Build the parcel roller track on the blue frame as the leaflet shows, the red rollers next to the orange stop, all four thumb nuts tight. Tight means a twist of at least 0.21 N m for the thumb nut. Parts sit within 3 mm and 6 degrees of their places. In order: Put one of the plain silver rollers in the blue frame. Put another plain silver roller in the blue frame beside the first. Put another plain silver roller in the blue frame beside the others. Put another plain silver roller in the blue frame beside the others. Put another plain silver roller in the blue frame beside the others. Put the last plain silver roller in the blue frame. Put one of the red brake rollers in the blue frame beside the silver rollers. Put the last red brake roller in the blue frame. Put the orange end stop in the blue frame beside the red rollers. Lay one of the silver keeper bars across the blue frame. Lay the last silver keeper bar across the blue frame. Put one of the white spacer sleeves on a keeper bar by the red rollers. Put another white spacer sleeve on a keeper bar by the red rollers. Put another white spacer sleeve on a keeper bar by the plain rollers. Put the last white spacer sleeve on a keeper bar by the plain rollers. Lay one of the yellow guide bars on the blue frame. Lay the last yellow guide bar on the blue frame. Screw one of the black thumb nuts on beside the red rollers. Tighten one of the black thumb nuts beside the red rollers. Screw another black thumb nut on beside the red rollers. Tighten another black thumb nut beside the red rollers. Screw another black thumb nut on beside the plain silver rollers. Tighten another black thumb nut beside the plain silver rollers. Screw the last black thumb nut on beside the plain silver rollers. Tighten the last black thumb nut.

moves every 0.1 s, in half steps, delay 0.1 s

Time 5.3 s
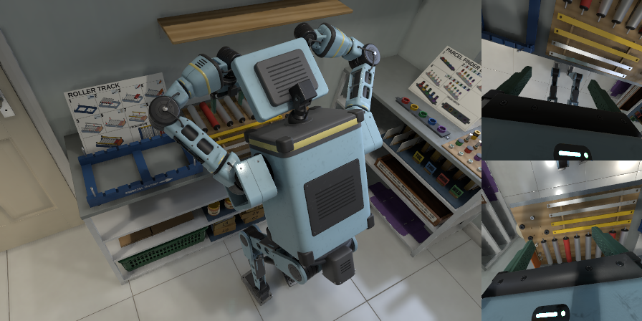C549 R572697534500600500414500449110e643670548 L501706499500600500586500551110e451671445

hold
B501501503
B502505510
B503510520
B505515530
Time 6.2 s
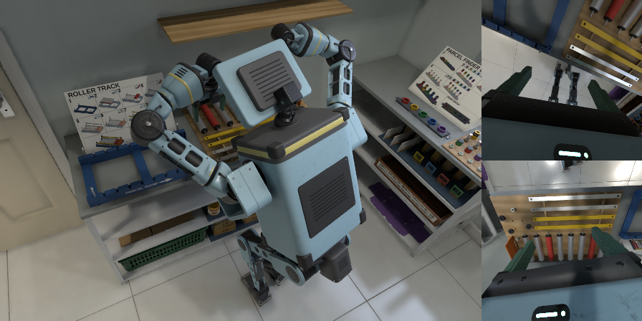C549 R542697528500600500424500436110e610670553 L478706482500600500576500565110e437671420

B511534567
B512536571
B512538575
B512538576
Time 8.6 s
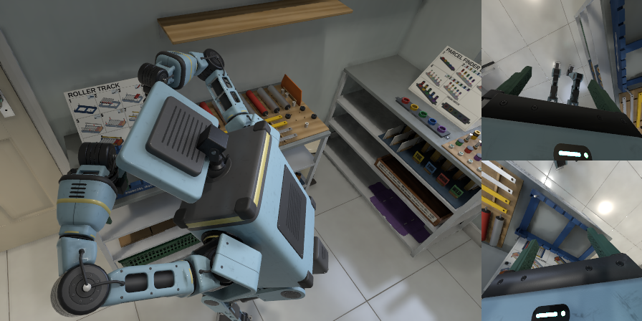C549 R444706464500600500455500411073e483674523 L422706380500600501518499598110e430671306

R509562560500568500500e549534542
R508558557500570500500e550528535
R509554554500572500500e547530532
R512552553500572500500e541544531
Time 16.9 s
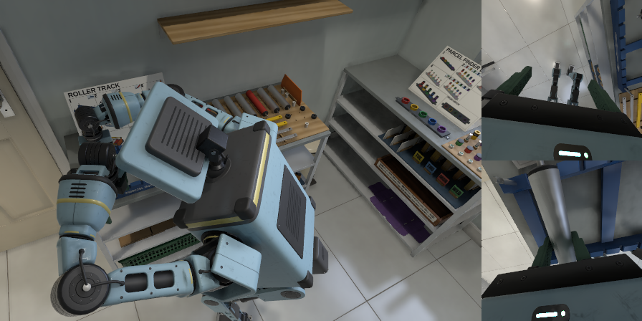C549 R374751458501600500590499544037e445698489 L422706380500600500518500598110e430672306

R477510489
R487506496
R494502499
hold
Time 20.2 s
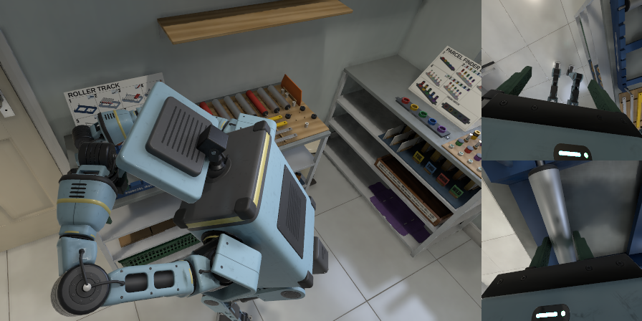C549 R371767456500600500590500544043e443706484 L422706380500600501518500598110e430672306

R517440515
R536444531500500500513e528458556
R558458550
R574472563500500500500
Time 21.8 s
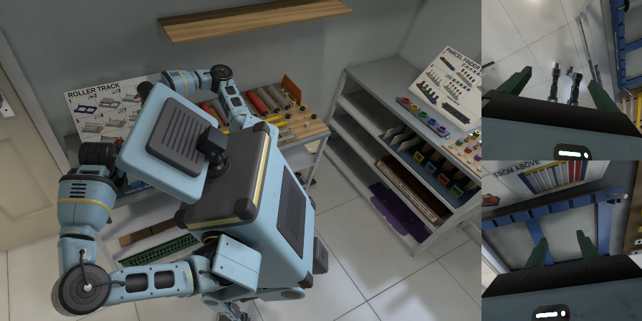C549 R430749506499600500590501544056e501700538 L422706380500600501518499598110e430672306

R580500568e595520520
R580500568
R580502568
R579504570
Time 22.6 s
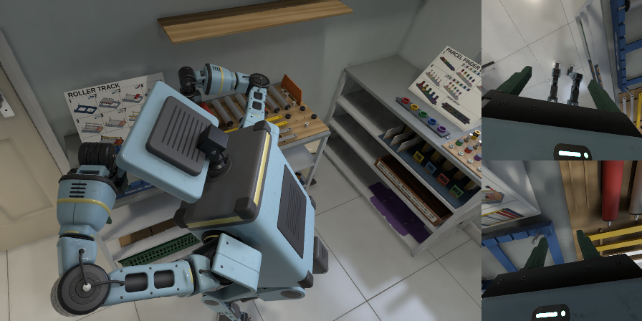C549 R462750535499600500590501545056e540712539 L422706380500600501518499598110e430671306

R575508574e562526482
R574508576e559516480
R573508578
R570510576
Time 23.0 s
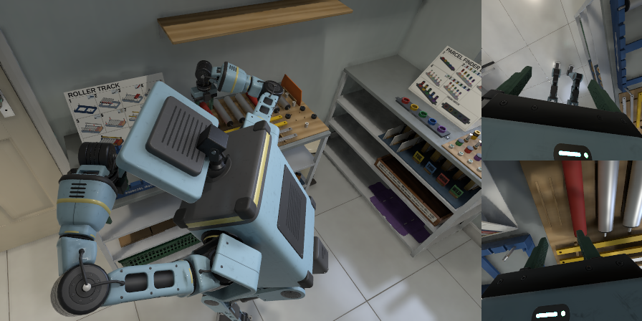C549 R478751551499600500590501545056e553716535 L422706380500600501518499598110e430671306

R567514573e542494483
R561516566e535494484
R549514551e520500490
R533514536e512506493
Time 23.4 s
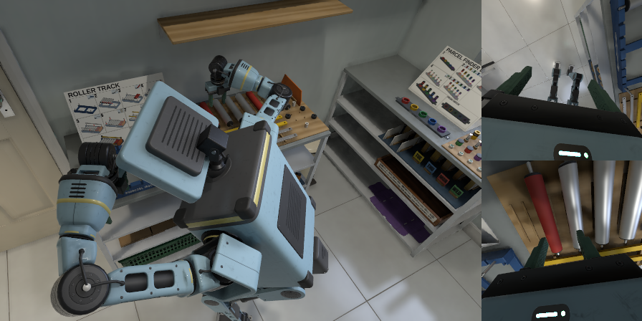C549 R492754566499600500590501545056e560716532 L422706380500600501518499598110e430671306

R522514524
R511512514
R505508504
R502504501
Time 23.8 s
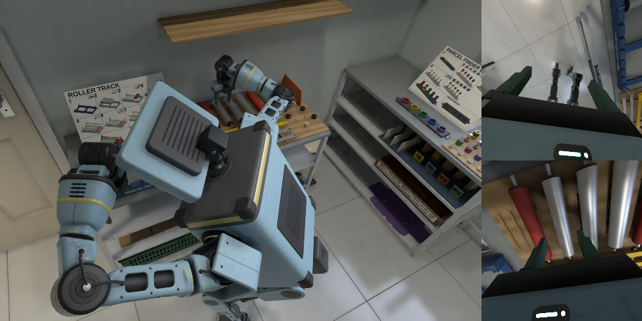C549 R496757571499600500590501545056e561716531 L422706380500600501518499598110e430671306

hold
hold
hold
R497516501
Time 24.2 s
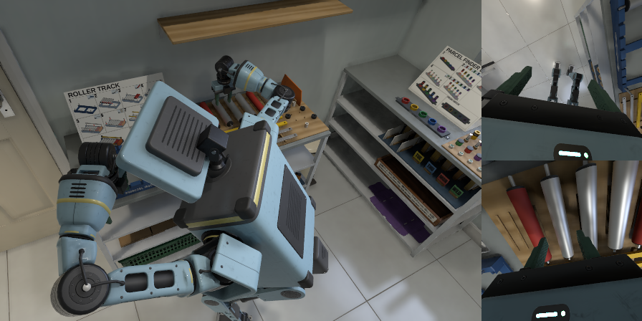C549 R496757571499600500590501544056e561716531 L422706380500600501518500598110e430671306

R496536503
R498556504
R499564502
R500558500e501510498
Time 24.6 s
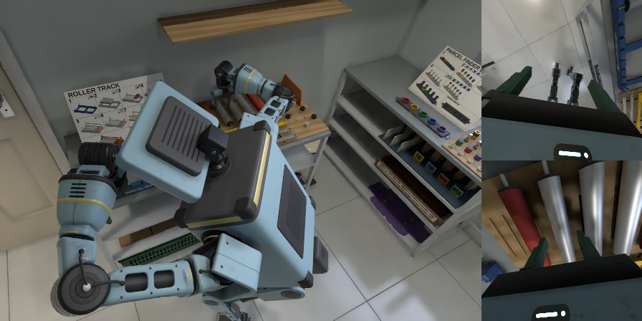C549 R495768571499600500590501545056e562716531 L422706380500600501518500598110e430671306

R500546500
R500528500
R500514500
hold
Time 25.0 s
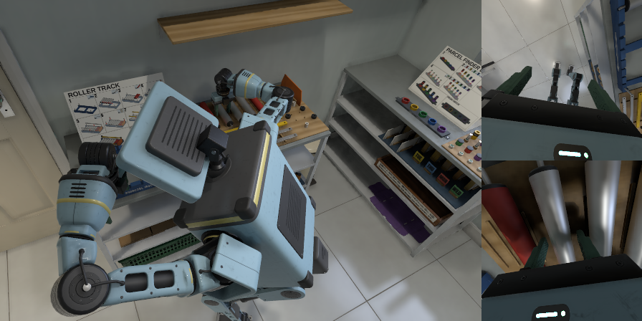C549 R495775571499600500590501544056e562717531 L422706380500600501518499598110e430672306

hold
hold
R500500500500500500471
hold
hold
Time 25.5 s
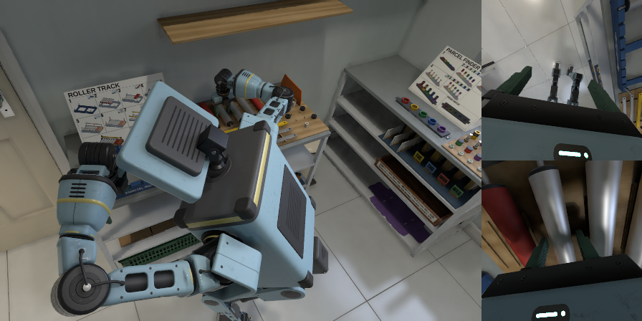C549 R495775571499600500590501544037e562717531 L422706380500600501518500598110e430672306

hold
R500488500
R501470498
R497448492
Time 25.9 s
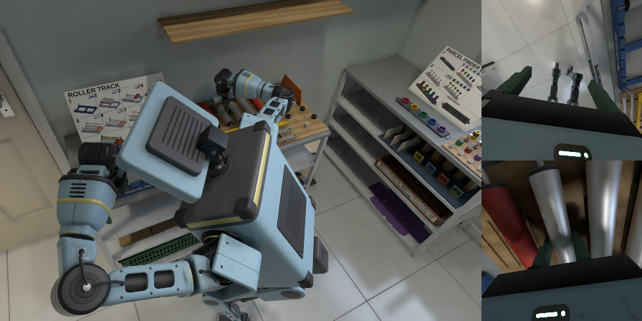C549 R495774571499600500590501544037e562717531 L422706380500600500518500598110e430672306

R490430480
R477428460e491500505
R465436436e488500507
R455448420e485498508
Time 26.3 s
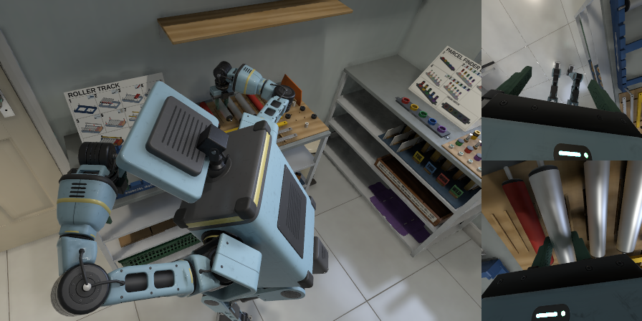C549 R491759563499600501590501544037e561716531 L422706380500600500518500598110e430672306

R452456412e479496512
R449464408e471496515
R447472407
R446476407
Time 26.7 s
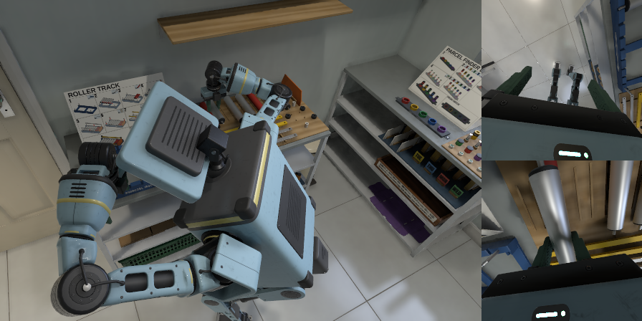C549 R482751546499600501590500544037e555715534 L422706380500600500518500598110e430671306

R446480407
R442484409
R435486410
R430488415
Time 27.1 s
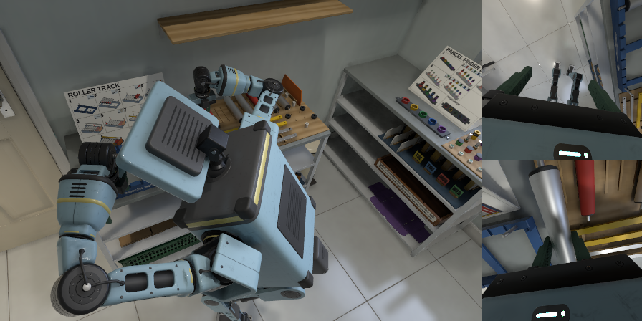C549 R468747524499600501590500544037e542710539 L422706380500600500518500598110e430671306

R426490419
R422494424
R416496430
R414496435e391472496 Le501500498
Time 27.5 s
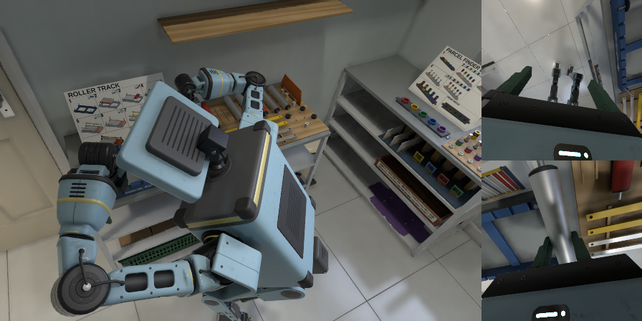C549 R454746509500600500590500544037e520706541 L422706380500600500518500598110e430671306

R412498439
R409496440
R409500440
R410500443
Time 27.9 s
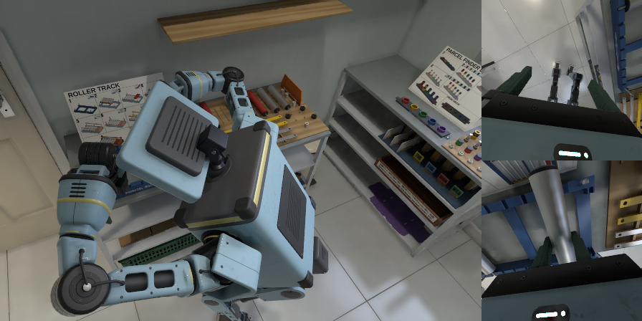C549 R435746496500600500590500544037e496701537 L422706380500600500518500598110e430671306

R408502442
R408502442e407486453
R408502442e409484444
R408502442501502503500
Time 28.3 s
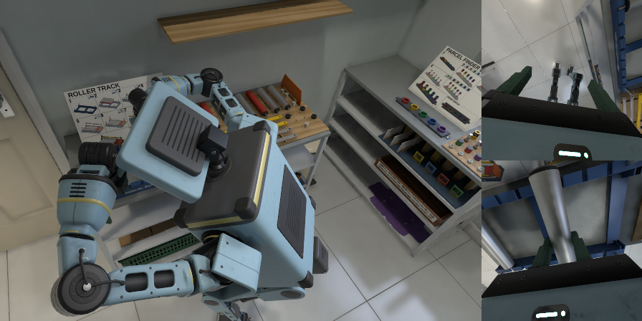C549 R415747483500600500590500544037e476699527 L422706380500600500518500598110e430671306

R408504442
R412506444
R412508444
R422510451
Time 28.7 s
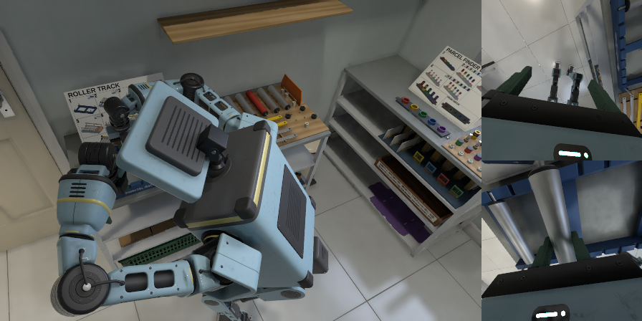C549 R394749469500600500590500544037e458699511 L422706380500600500518500598110e430671306

R436510462
R453510473
R470508483
R484506492500500500500
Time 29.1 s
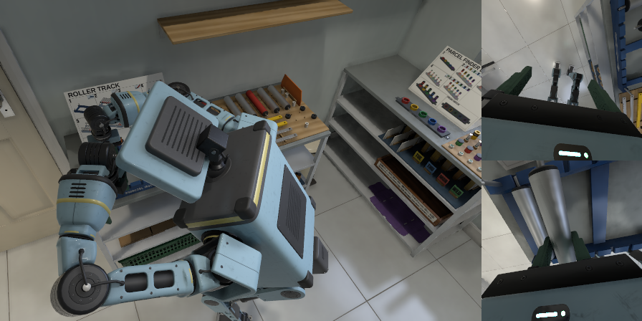C549 R384751462499600500590500544037e450700500 L422706380500600500518500598110e430671306

R492504498
R497502501
hold
R500498500
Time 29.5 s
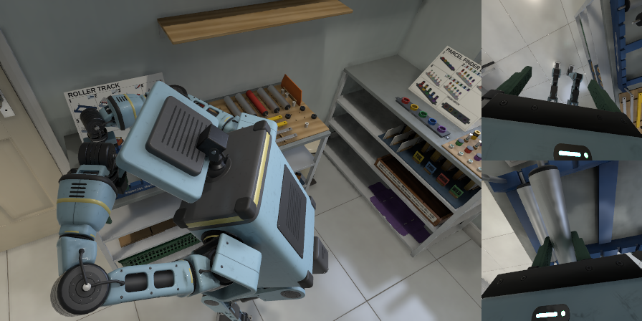C549 R382752461500600500590500544037e450701499 L422706380500600500518500598110e430671306

hold
hold
R500516500
R500534500
R502544501
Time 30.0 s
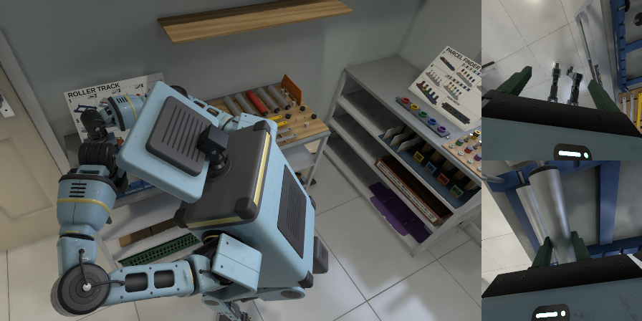C549 R382756461500600500590500544037e449703499 L422706380500600501518500598110e430671306

R499544502
R499544502
R500538500
R501528498
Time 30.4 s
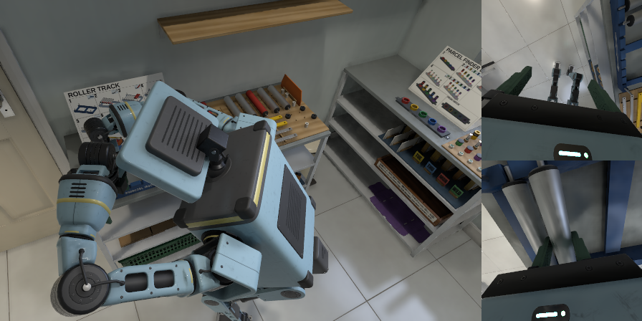C549 R382767461500600500590500544037e449708499 L422706380500600501518500598110e430671306

R500518500
R500510500
hold
hold
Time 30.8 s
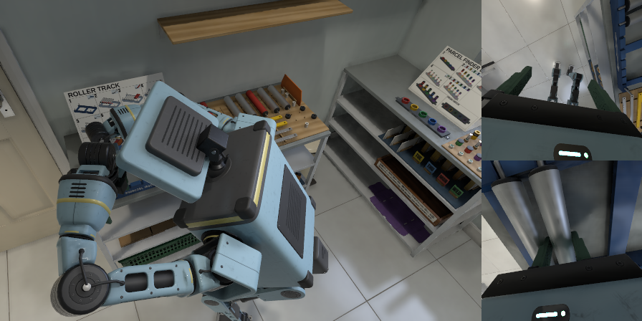C549 R382769461500600500590500544037e449709499 L422706380500600501518500598110e430671306

R500498500
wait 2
R501500498500500500510
R502500501500500500506
hold
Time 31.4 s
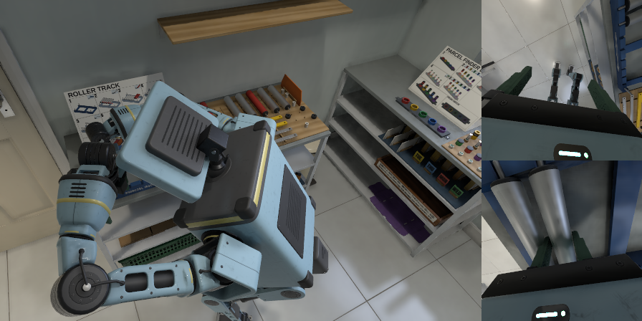C549 R382769462499600500590500544043e449709499 L422706380500600501518500598110e430671306

hold
R501498498
R501480498
R502460501
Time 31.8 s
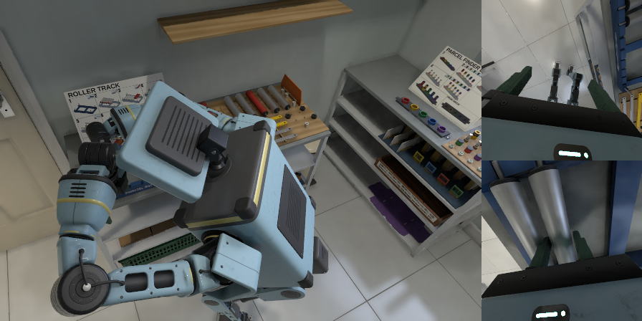C549 R382766461500600500590500544043e449708500 L422706380500600501518500598110e430671306

R512446512
R527442527500500500513
R551452547e543470559
R569464563500500500500e561476576
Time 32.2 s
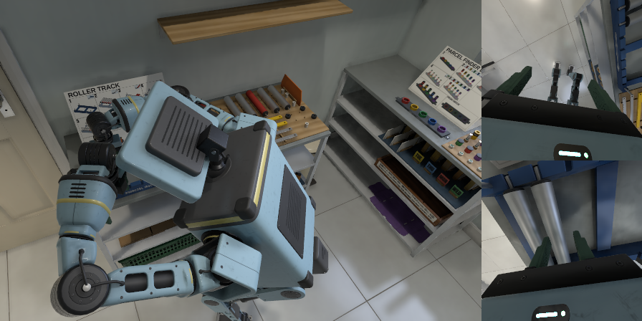C549 R390755469499600500590501544056e455702507 L422706380500600501518499598110e430671306

R579476570e569484578
R579482570
R581486571
R581490571
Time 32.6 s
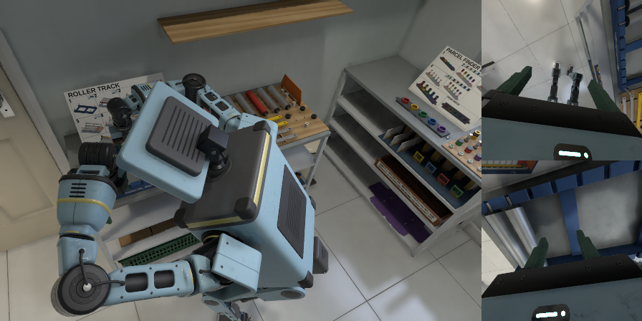C549 R405752482499600500590501544056e471700523 L422706380500600501518499598110e430671306

R580490573
R580492573
R580494573
R580496573
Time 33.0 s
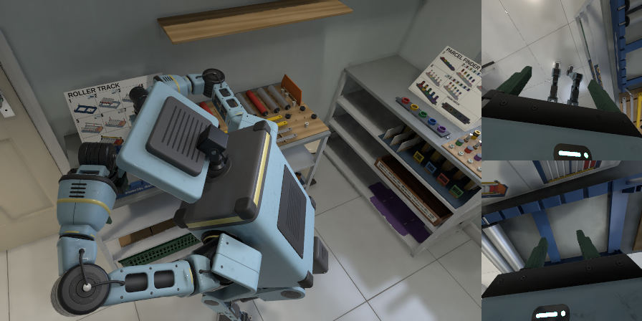C549 R422750498499600500590501544056e490702535 L422706380500600501518499598110e430671306

R580496573
R580496573
R581498571
R581498571
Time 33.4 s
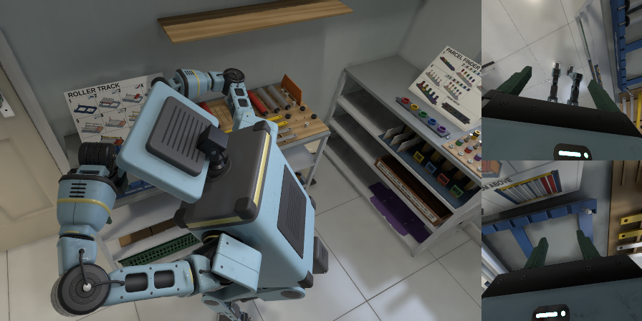C549 R441749515499600500590501544056e511705541 L422706380500600501518499598110e430671306

R580500573
R580500573
R581502571
R581502571
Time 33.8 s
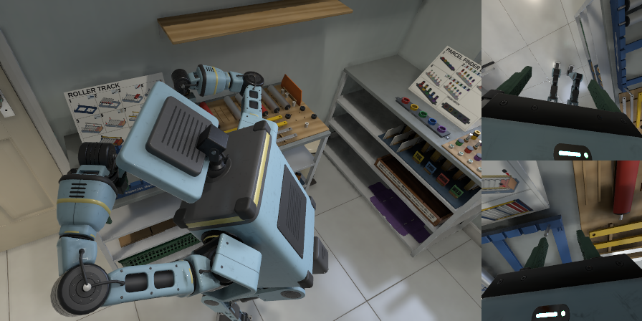C549 R459749531499600500590501544056e532709541 L422706380500600501518499598110e430671306

R580504573e581522484 Le499500502
R580502573
R580504573
R582506574501498498500
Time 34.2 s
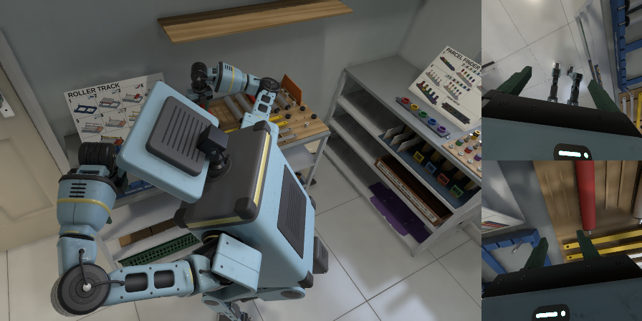C549 R476750547499600500590501544056e549713537 L422706380500600501518499598110e430672306

R580506573
R578508572
R578508572e550484475 Le500500500
R580508573
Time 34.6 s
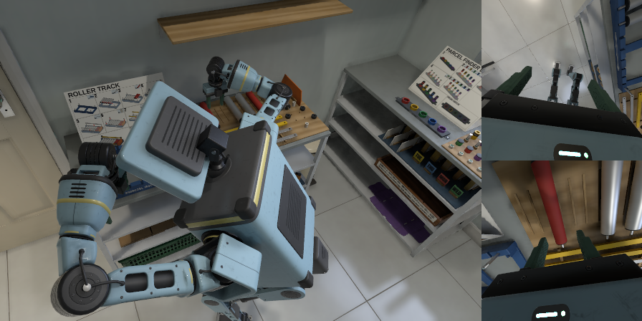C549 R491752560499600500589501545056e561713532 L422706380500600501518499598110e430672306

R579510570
R575514566
R562516555
R548516543
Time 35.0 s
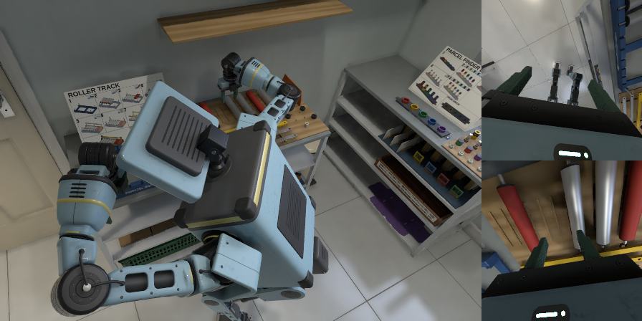C549 R506754574499600500590501545056e568711528 L422706380500600501518499598110e430672306

R531514528e507508495
R520512519
R509510509
R503506504
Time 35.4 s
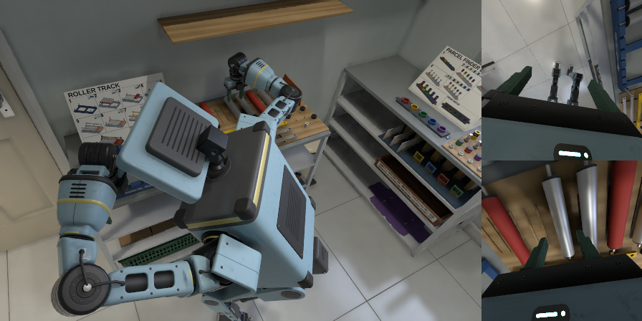C549 R511757579499600500590501545056e568712527 L422706380500600501518499598110e430672306

hold
hold
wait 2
R498518499
R496538500
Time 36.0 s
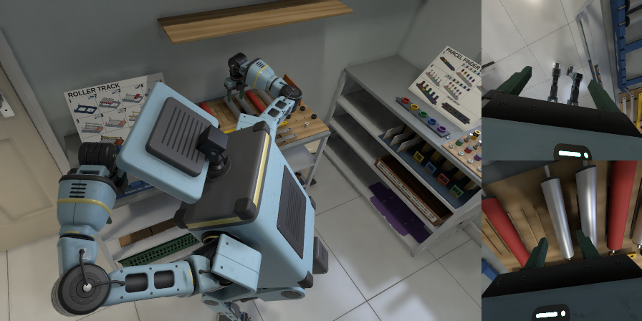C549 R511759579499600501590500545056e569712527 L422706380500600501518499598110e430672306

R497556501
R500564500e503512499
R500558500
R500544500
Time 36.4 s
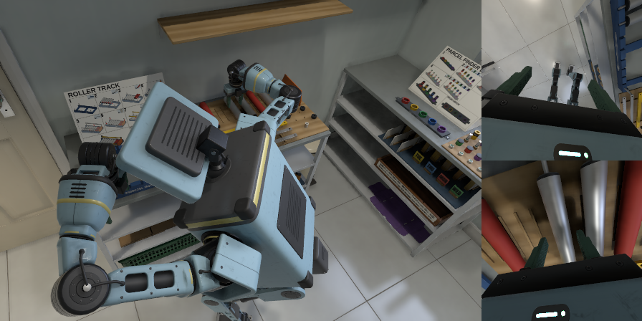C549 R511770579499600500590500544056e569714527 L422706380500600501518500598110e430671306

R500528500
R500512500
hold
hold
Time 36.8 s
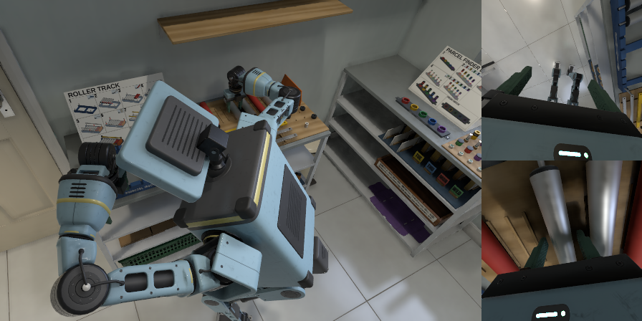C549 R511775579499600500590500544056e568714527 L422706380500600500518500598110e430671306

R500500500
hold
R500500500500500500471
hold
hold
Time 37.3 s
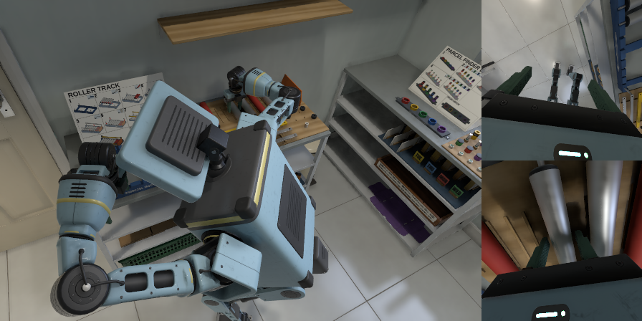C549 R511775579499600500590500544037e568714527 L422706380500600501518500598110e430671306

hold
R500496500
R500480500
R497458496
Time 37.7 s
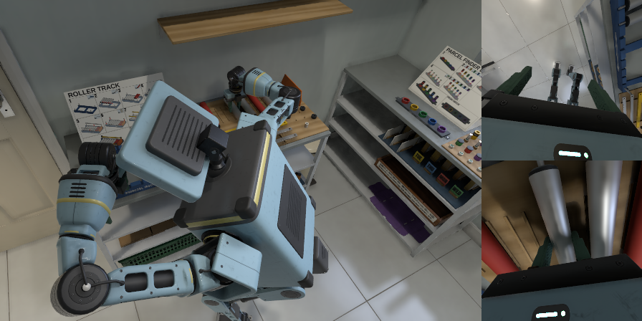C549 R511772579499600500590500544037e569714527 L422706380500600500518500598110e430671306

R489438486e500498500
R480426472e501500498
R464430451e500496500
R449442431e496494503
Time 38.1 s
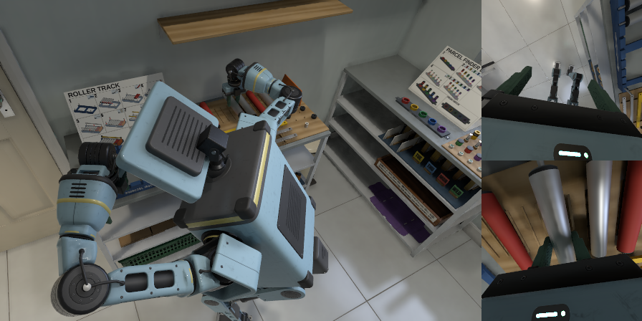C549 R505758571499600501590500544037e569713527 L422706380500600501518500598110e430672306

R439454419e487496509
R438462414e480498513
R438468414e478484514
R436474413e472476517
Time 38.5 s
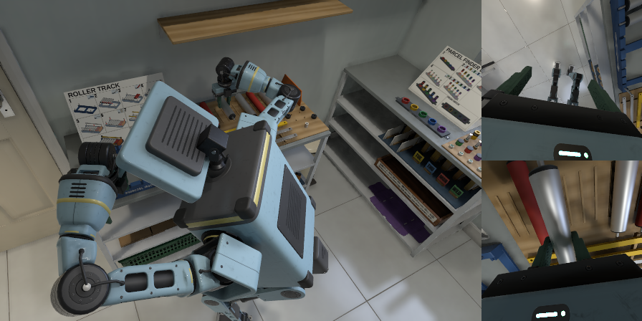C549 R494751555499600501590500544037e566711529 L422706380500600500518500598110e430672306

R435480410e460486523
R434482412e449494526
R431486413e441494529
R431488413e432494529
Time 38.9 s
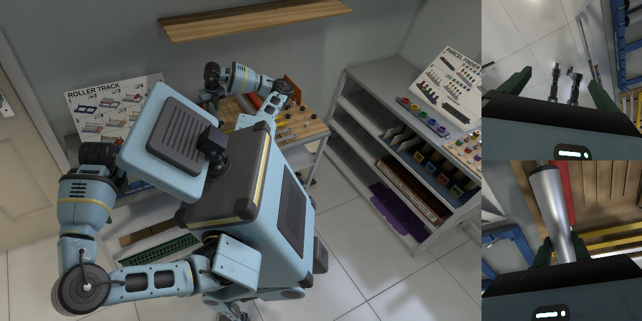C549 R480748536500600501590500544037e556709534 L422706380500600500518500598110e430672306

R429488414e421498530
R428492416
R423494420
R421498426
